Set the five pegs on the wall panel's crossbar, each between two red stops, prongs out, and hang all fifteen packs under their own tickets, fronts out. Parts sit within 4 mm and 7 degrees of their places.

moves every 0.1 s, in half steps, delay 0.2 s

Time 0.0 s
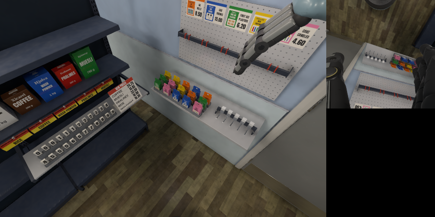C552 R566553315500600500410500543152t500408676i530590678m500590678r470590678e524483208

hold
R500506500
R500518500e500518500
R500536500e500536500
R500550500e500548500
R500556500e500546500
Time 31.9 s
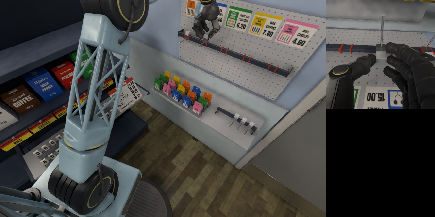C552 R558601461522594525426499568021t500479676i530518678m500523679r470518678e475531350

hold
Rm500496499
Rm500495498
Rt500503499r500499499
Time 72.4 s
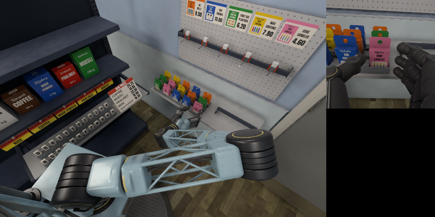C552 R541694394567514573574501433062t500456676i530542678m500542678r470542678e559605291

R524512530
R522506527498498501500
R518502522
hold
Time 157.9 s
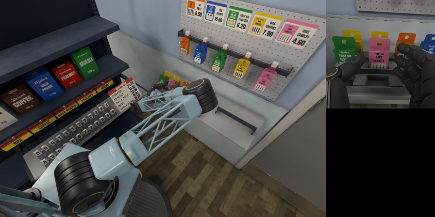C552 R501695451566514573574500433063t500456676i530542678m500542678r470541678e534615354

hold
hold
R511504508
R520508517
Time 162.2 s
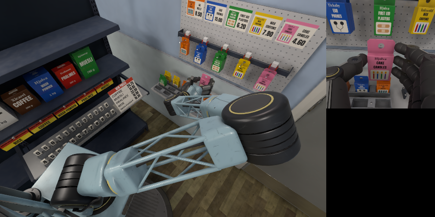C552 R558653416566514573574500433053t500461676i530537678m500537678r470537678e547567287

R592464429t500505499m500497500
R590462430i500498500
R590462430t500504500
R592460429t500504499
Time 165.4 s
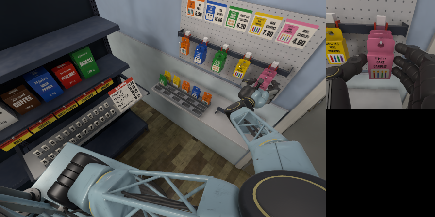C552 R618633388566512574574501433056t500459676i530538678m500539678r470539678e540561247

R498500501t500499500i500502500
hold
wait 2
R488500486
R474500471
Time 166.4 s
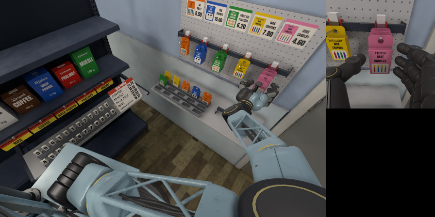C552 R613634383567512574574501433062t500456676i530542678m500542678r470542678e538559243

R414534547
R408536557
R404536559
R404536559e525518572
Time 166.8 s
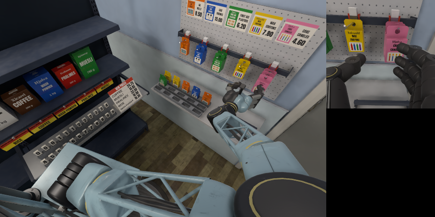C552 R598638386566512574574501433063t500456676i530542678m500542678r470542678e537557246

R406536558498500501500e525522577
R406536558e525526581
R404536559e524530589
R404536559e524536593
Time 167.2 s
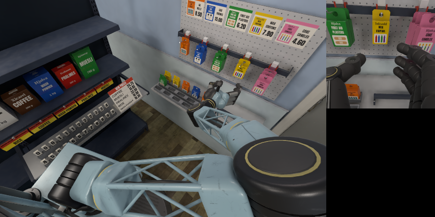C552 R579645398567513574574501433063t500456676i530542678m500542678r470542678e543560261

R404536559e522540597
R406536558e517544601
R404538559e513546606
R404536559e507546608
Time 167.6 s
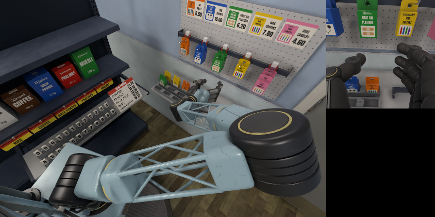C552 R560652410566513574574501433063t500456676i530542678m500542678r470542678e548567279

R404536559498500501500e503552608
R406536558
R406536558
R404536559
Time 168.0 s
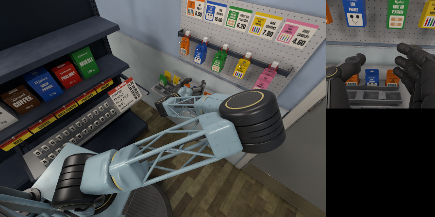C552 R541659422566513574574500433063t500456676i530542678m500542678r470542678e550577301

R406538558
R409542559e473566607
R412548562e466570606
R415550563e460570603
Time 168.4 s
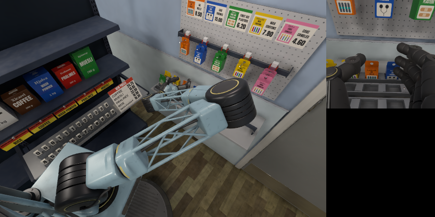C552 R523667434566514574574500433063t500456676i530542678m500542678r470542678e547588323

R420554563e456568596
R423558561e450570592
R427562564e446570588
R425562564e443568582
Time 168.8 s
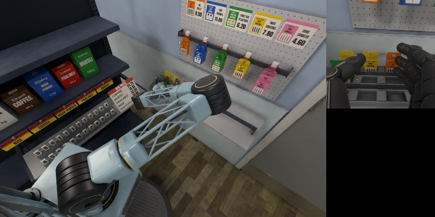C552 R506677447566513574574500433063t500456676i530542678m500542678r470542678e539602344

R430560562e443564573
R437556554e449560559
R454542541e461542542
R469528527e473528527
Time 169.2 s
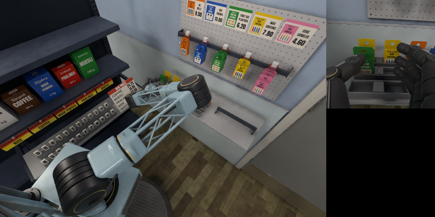C552 R491689460567513573574500433063t500456676i530542678m500542678r470542678e528616361

R484508513
R495506503
hold
hold
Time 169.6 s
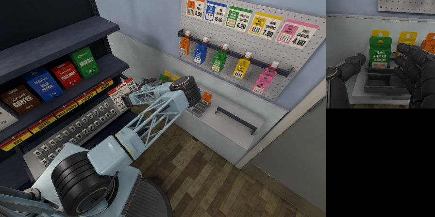C552 R484696466567513573574500433063t500456676i530542678m500542678r470542678e522622368

R500500500
R501500502
R509504509498500501500
R515506517
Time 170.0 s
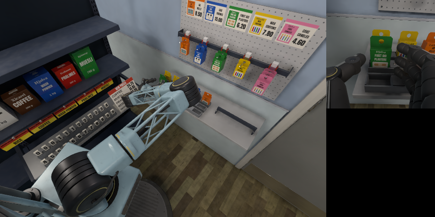C552 R484696466566514574574500433063t500456676i530542678m500542678r470542678e522622368

R522508522
R522506522
R520502521
R515500517
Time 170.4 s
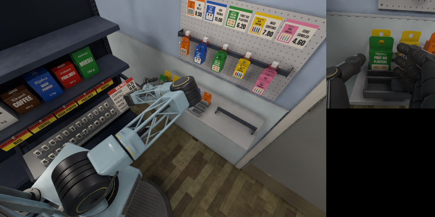C552 R488697470566514573574500433063t500456676i530542678m500542678r470542678e522622368

R510500511
R504500503
hold
Rt500502500i500498500m500498500r500498500
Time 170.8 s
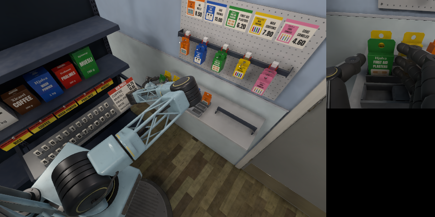C552 R490697473566514573574500433063t500456676i530542678m500542678r470542678e522622368

Rt500505500i500495500m500495500r500495500
hold
Rt500501500i500499500m500499500r500499500
R501500502t500505499i500498499m500498499r500498499
Rt500508498i500496499m500496499r500496499
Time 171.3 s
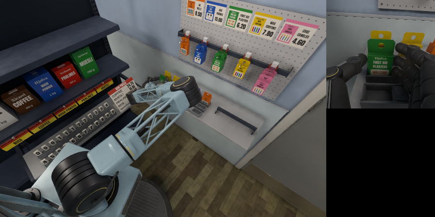C552 R490697473566514574574500433055t500459676i530538678m500538678r470538678e522622367

Rt500509498i500495499r500495499
Rm500496500
Rm500495500r500495500
Ri500496500
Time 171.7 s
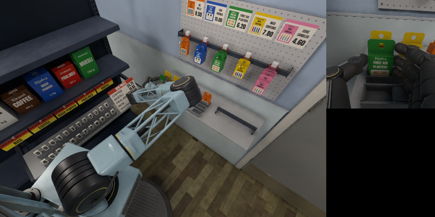C552 R490697473566514574574500433052t500462675i530536678m500537678r470537678e522622367

hold
Rt500506499i500497500m500496499r500496499
R500488500t500505499m500497499r500497499
R500470500t500504500i500499500
R499448498m500498500r500498500
R497430495t500504500
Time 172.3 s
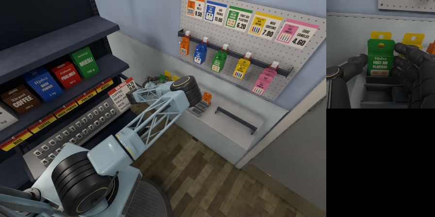C552 R490696473566514574574500433051t500462675i530536678m500537678r470537678e522622367

R504414489e521442474
R518402478t500503499e531432460
R538404463
R561416452t500502499r500498499
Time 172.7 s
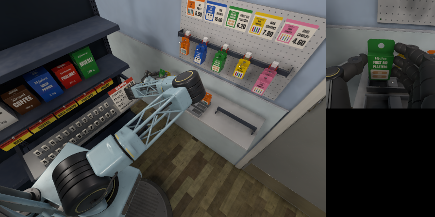C552 R491681471566514574574500433052t500461676i530536678m500537678r470537678e524613365

R577438444t500502500i500499500
R587446441t500503500
R588448438t500505499e554444402
R588448438t500506499i500498499m500497499r500498500
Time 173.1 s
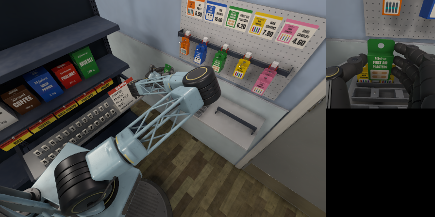C552 R503666461566515574574500433053t500460676i530536678m500537678r470537678e533598351

R588448438
R588448438r500497500
R588448438
R588448438t500504499e523446385
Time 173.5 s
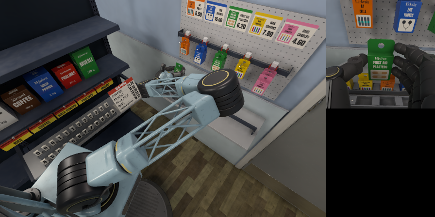C552 R520656449566515574574500433052t500461676i530536678m500537678r470537678e542586331

R588446438
R588448438502500499500
R588448438
R586450439
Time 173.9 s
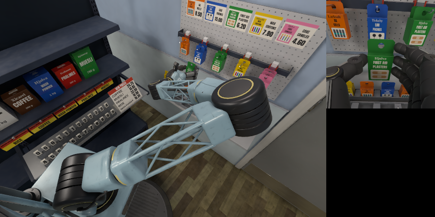C552 R537645436566515573574500433052t500461676i530536678m500537678r470536678e547575308

R582452445e493458396
R574458461t500505499e493470414
R562468485
R547480508
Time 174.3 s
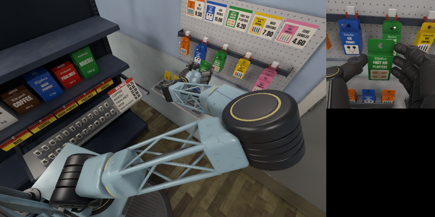C552 R554635424566514574574500433052t500461676i530536678m500536678r470536678e546564286

R529490517
hold
hold
hold
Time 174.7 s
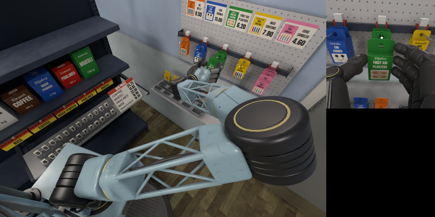C552 R563632425566514574574500433052t500461676i530536678m500536678r470536678e545562279

hold
R510496511501502497500
R519492520501504497500
R521494523
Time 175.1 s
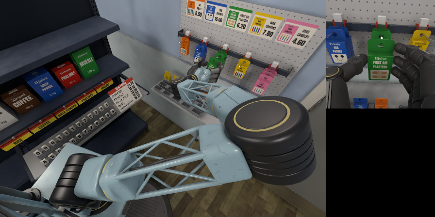C552 R563632425566514574574500433052t500461676i530536678m500536678r470536678e545562280

R519498520502502499500
R514502515
R513506516
R510510511
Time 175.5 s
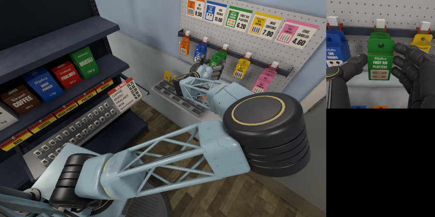C552 R567631429568512572573500432052t500461676i530536678m500536678r470536678e545563283

R505512506t500504500i500499500r500498500
R504510503t500501500m500499500r500499500
R501504502t500499500i500501500m500501500r500501500
hold
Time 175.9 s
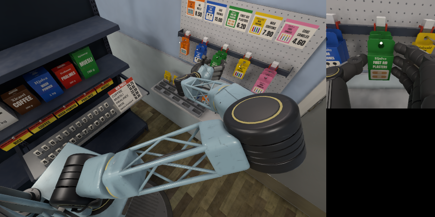C552 R569633431568512572573500432052t500461676i530536678m500536678r470537678e546565285

Rt500499500i500502500m500501500r500501500
Rt500499500m500502500r500501500
Rt500497500i500504500m500503500r500503500
Rt500496500m500504500r500504500
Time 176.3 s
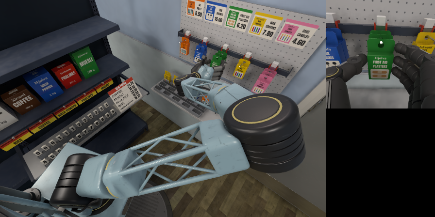C552 R569633431568512572573500432055t500459676i530537678m500538678r470538678e547566285

Rt500497500i500503500
Ri500502500
Ri500502500
hold
hold
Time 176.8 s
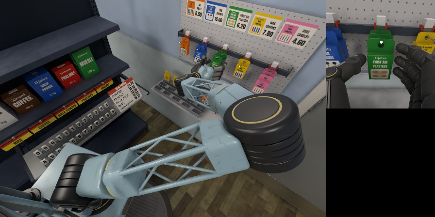C552 R569633431568512572573500432062t500456676i530541678m500541678r470541678e547566285

R486500485
R474502471
R462510456e500496478
R463522454e504506478
R472552462e519532488
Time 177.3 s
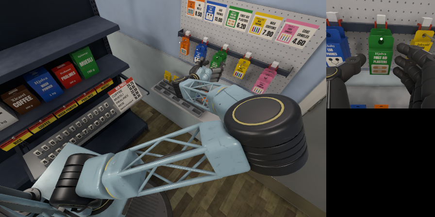C552 R565633427568512572573500432062t500456676i530541677m500541678r470541678e546565284

R485580474498498501500e528556502
R494606483e536578513
R497616486e538590517
R496618487499498503500e535596516
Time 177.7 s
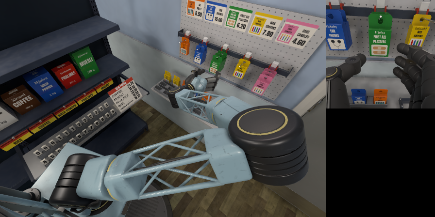C552 R560645420567513573573500432062t500456676i530541677m500541678r470541678e549570281

R499620489
R502618490
R501618493
R500614496
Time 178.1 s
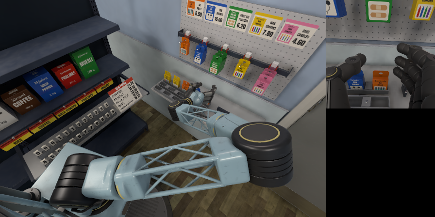C552 R560669418567514573574500433062t500456676i530541677m500541678r470541678e556588284

R503604496e513590516
R502580499
R502552499
R500522500
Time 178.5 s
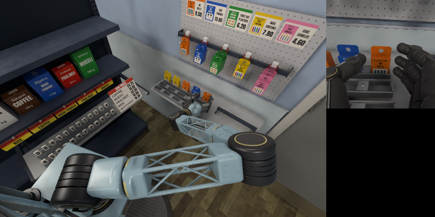C552 R560691417566514573574500433062t500456676i530541677m500541678r470541678e560607289

hold
hold
hold
R510504506
R519510515
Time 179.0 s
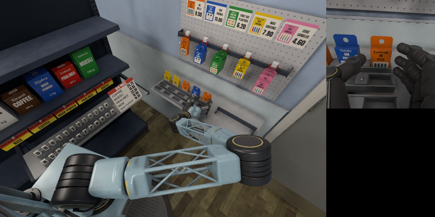C552 R560696417566514573574500433062t500456676i530541677m500541678r470541678e560613290

R523510524
R523506524
R520502521
R515500517
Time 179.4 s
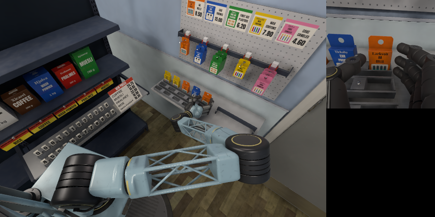C552 R564697420566514573574500433062t500456676i530541677m500541678r470541678e560614291

R508500512
hold
hold
Rt500502500i500499501m500498500r500498500
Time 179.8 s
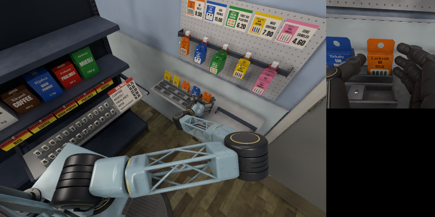C552 R567697423566514573574500433062t500456676i530541677m500541678r470541678e560614293

Rt500505500i500496501m500495500r500495500
hold
Rt500501500i500499500m500499500r500499500
Rt500504500i500498500m500498500r500498500
Rt500507498i500497499m500497499r500497499
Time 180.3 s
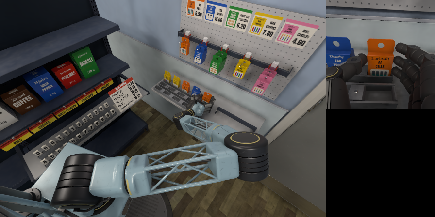C552 R567697423566514573574500433054t500460676i530538678m500538678r470538678e560614293

Rt500509498i500496499m500496499r500495499
hold
Rt500507499i500496499m500495499r500495499
hold
Ri500497500
hold
R500488500
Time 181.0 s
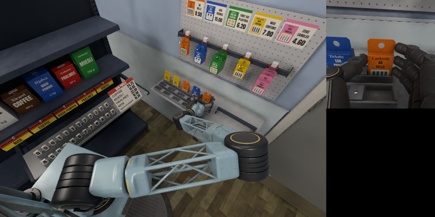C552 R567697423566514573574500433052t500462675i530536677m500537678r470537678e560614293

R500470500
R497446499t500506499m500496500
R495428494
R487410488r500496500
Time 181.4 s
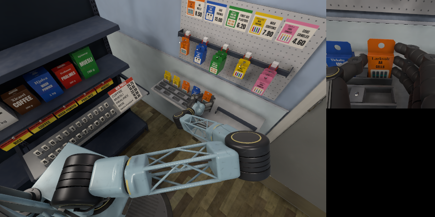C552 R567694423566514573574500433052t500462675i530536678m500537678r470537678e560612292

R481396485i500499499e489416470
R466392495t500505499
R451398513m500497499
R434412538t500504499i500499500r500497499
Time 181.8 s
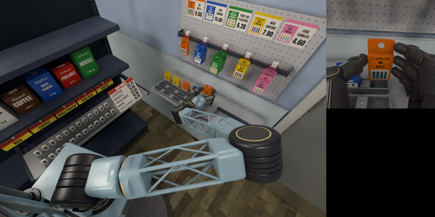C552 R564675421566514573574500433052t500462675i530536678m500537678r470537678e558598288

R423428556
R419442565t500505499
R416448569t500506499m500496499r500496499e477482579
R416446569t500507499i500498500
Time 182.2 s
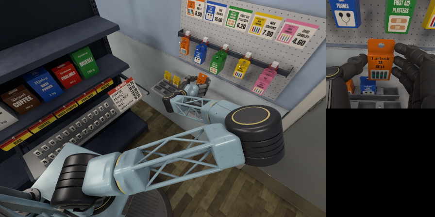C552 R551659429566514573574500433052t500461675i530536677m500537678r470537678e554585294

R418444568
R419444570
R418446568t500506499
R416446569e463486577
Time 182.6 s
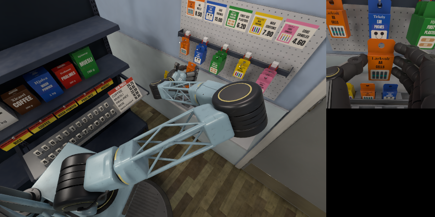C552 R535648443567514573574500433052t500462676i530536678m500537678r470537678e548580310

R416446569i500499500r500496500
R425452564t500505499
R443456560
R470468551
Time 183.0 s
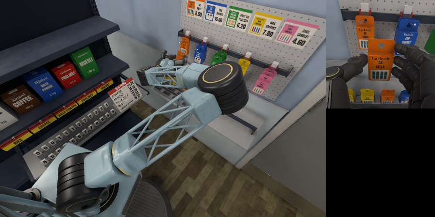C552 R518638457567514573574500433052t500462676i530536678m500537678r470537678e541577326

R499480543
R511490530r500497499
hold
hold
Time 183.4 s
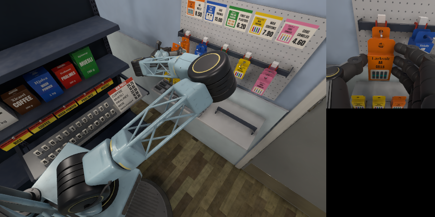C552 R514632467567514573574500432052t500462676i530536678m500537678r470537678e535575336

hold
hold
R512496510503500496500
R521492519504502494500e500510509
R524494521504502494500
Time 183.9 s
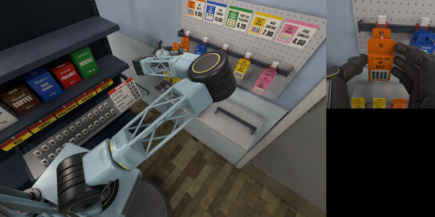C552 R514632468567514573574500433052t500462676i530536678m500537678r470537678e535575336

R519498520
R516502519
R517506521
R522506527
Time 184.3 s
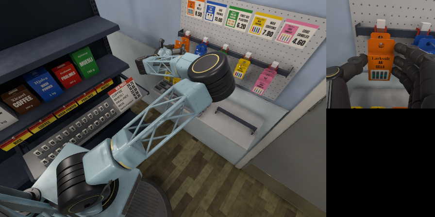C552 R518631472568510573573499432052t500462676i530536678m500537678r470537678e535576337

R529502530
R522504527
R514508515500502500500t500504500m500497500r500497500
R505508506t500501500i500499500m500499500r500499500
